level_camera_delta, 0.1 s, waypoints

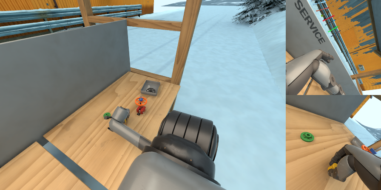R -137 668 500, 0 100 0, 2 0 100, 9, tips 17 31 123, 24 57 124, 6 58 125, -13 40 60. L -577 78 -137, 18 -10 98, 93 -30 -20, 96, tips 17 13 122, 29 -106 123, 6 -107 125, -18 -107 121. Base. Head -62 41. Camera 706, 0 65 76, 100 0 0

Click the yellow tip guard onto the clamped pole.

R519442514516504508491t500507498i500498499m500496498r500501497 L500500500t500500500 B500500500 E502501
